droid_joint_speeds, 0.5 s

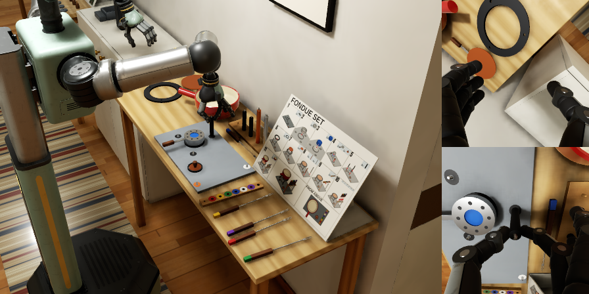R joints 104 27 -112 98 -73 10 158, 536 -131 100, 0 -1 -100, 100 5 0, 11, tips 0 -15 144, 23 78 145, 0 13 146, -23 81 144. L joints 124 81 -113 109 -79 14 64, 492 422 203, 24 -24 -94, -53 78 -33, 88, tips 0 54 145, 23 -52 147, 0 -52 147, -23 -52 147. Torso joints 721. Base. Camera -223 -1559 1135, 40 71 -59, 87 -49 -1

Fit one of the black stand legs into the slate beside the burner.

[0.11, -0.03, -0.15, 0.02, 0.14, 0.08, -1.20, 0.88, 0.000, -0.019, 0.007, 0.000, 0.000, 0.000, 0.000, 0.029, 0.010, 0.000, 0.000, 0.000, 0.00, 0.00, 0.00, 0.00, 0.00, 0.00, 0.00, 0.30, 0.000, 0.000, 0.000, 0.000, 0.000, 0.000, 0.000, 0.000, 0.000, 0.000, 0.000, 0.000, 0.000, 0.000, 0.000, 0.000]
